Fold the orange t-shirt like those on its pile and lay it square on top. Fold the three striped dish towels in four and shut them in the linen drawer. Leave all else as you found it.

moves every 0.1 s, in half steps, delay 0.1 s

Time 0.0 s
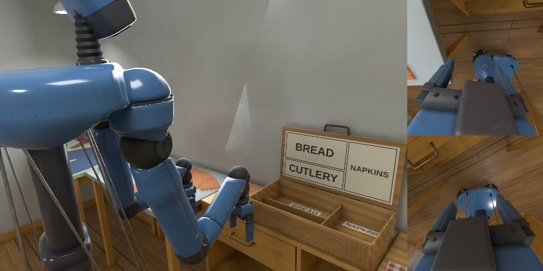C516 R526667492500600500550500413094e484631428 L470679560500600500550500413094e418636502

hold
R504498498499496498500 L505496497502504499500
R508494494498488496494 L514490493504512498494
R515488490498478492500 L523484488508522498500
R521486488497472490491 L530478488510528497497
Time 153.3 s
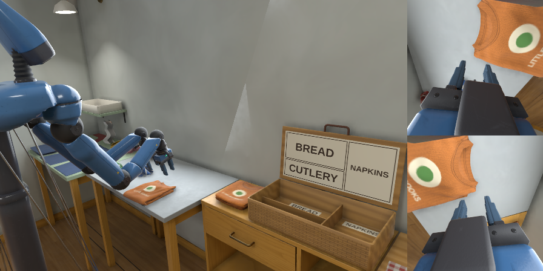C516 R441658635517597519562474574044e395632560 L415658659518597519432526431044e339632615

R500500500500500500500
hold
hold
hold
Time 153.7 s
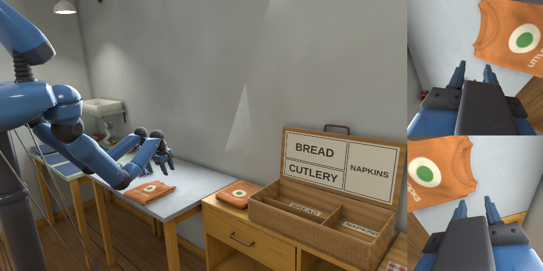C516 R441658635517597520562474574044e395633560 L415658659518597519433526431044e339633615

R500500500
B496500500
B485500500
L498498496 B470500500
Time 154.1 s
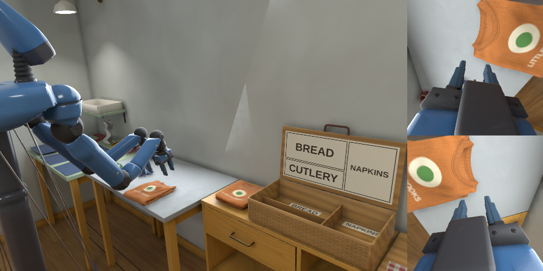C516 R440659634516597519563475574044e393632558 L414659658517597518433525431044e337633613

B456500500
B448501501
B446501501
B450500500
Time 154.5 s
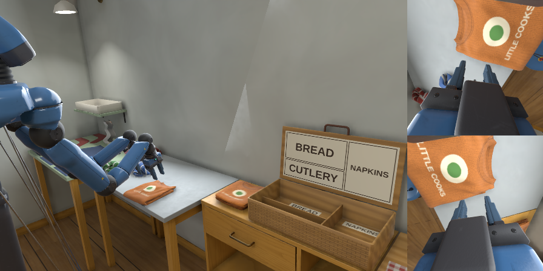C516 R425658620517597520562474574044e382632547 L399658644518597519433526431044e326633602

B459500500
B472500500
B487500500
hold
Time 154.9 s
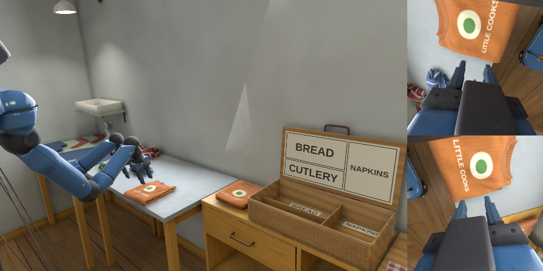C516 R413658609517597520562474574044e368633534 L388658632518597519433526431044e313633589

hold
hold
hold
hold
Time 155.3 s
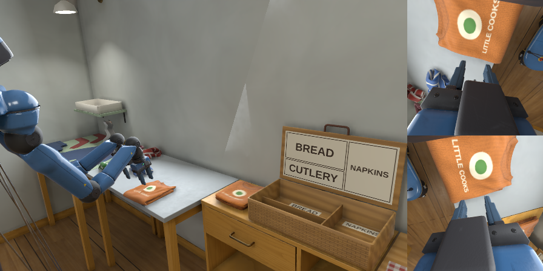C516 R414659610517597519562475574044e368633534 L388659633518597518433525431044e312633588

hold
hold
hold
R494502492506500495505 L494502492504500496504
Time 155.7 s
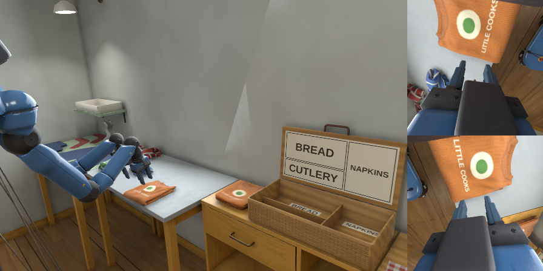C516 R414658609517597520562474574044e368632534 L388658633518597519433526431044e312633588

R484502481513498489510 L488502479510502488510
R477502471518498487500 L480502470518504482500
R472504467522498482515 L475504463521504479515
R471510465523496479500 L474508461522504478500
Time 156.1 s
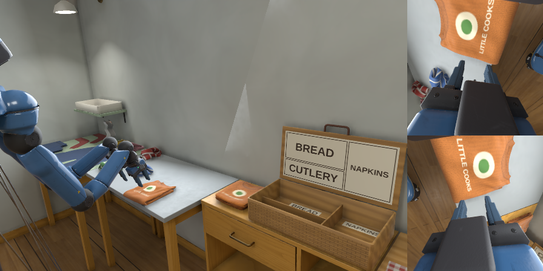C516 R410659604526591532558459570059e360641521 L384659627530591529435541436059e301640580

R473512469525496479506 L477512467522504478506
R475514472526496480500 L480516468520504477500
R475516472524498481500 L480518468520504477500
R475518472524498481500 L478518469522502478500
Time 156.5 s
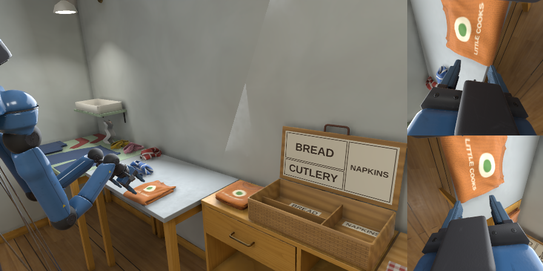C516 R405662598537580548549440563065e352646507 L380662620544580540442560445065e287646572

R473520473526496480500 L476518470522502476500
R471524472526498480500 L474522470522504476500
R471528472524498481500 L475528472522502476500
R475530477526498480500 L478534473522502476500
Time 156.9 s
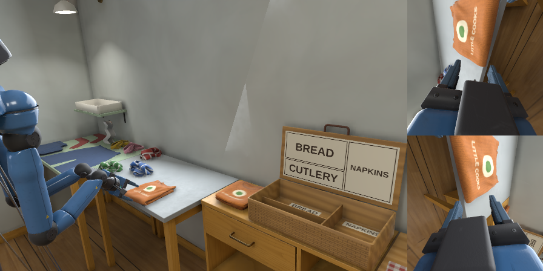C516 R398668591547561564536421549065e340648481 L374668613559561553455580459065e263649564

R481534480526498480500 L482534478520504477500
R489536487526498480500 L490534485520502477500
R495532494524498481500 L496534493520502477500
R500528500522498485500 L504530498519502479500
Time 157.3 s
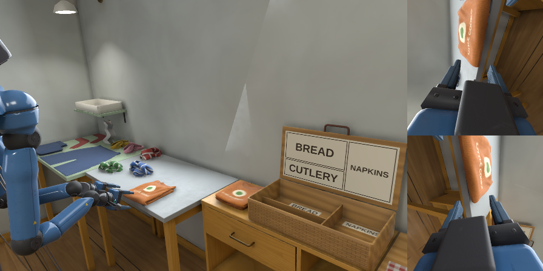C516 R395675588554542573525409534065e336647471 L371674609568543560468590472065e253648562

R506526504520500486500 L505528502515500481500
R507524505518500487500 L506524504512500483500
R505520506515500490500 L507520505511500486500
R505516506512498492500 L509516504510500488500
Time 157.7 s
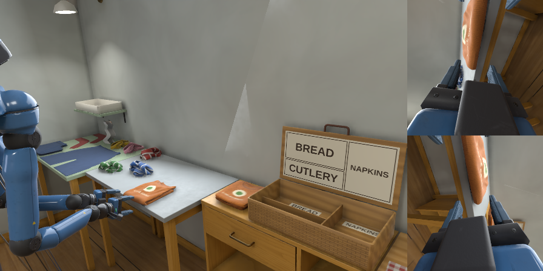C516 R396681589557524579514403520065e336646470 L373681610574524563482597484065e252648563

R502510504 L505510502
R500504500502500499500 L500502500502500499500
R500498500
hold
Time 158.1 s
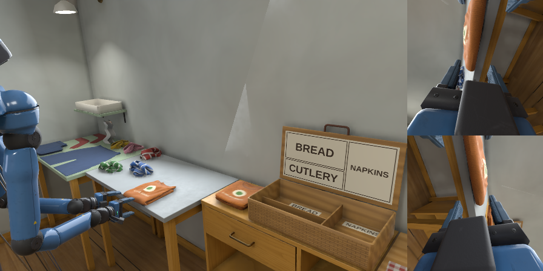C516 R396682589557521580512402517065e336647471 L373682610574521564484598486065e254648563

hold
hold
R508500507500502500500 L507500510
R514500515 L513500518
R522500522500504500500 L521500525
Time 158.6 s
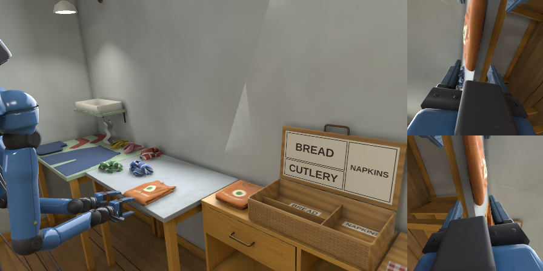C516 R397682590557521579512402517065e336647472 L374682611574521564484598486065e254648563

R526500525 L526500530
R527500527500504500500 L529500530500502500500
R526500525500504500500 L528498529
R521498521500504500500 L522498522500502500500
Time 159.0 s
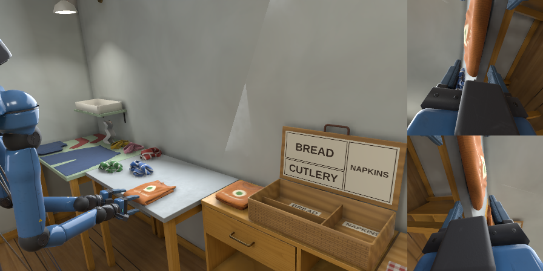C516 R402682595559521578513402516065e339648478 L379682617575521563484598487065e260648563

R513500513 L516500514
R505500506
R503500501500502500503 L501500502
hold
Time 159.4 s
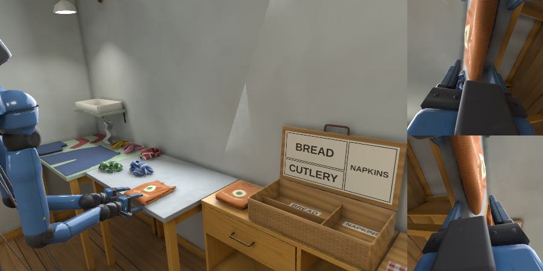C516 R405682598561521577513402516065e340648482 L383682620575521563484598487065e264649564

hold
hold
hold
hold
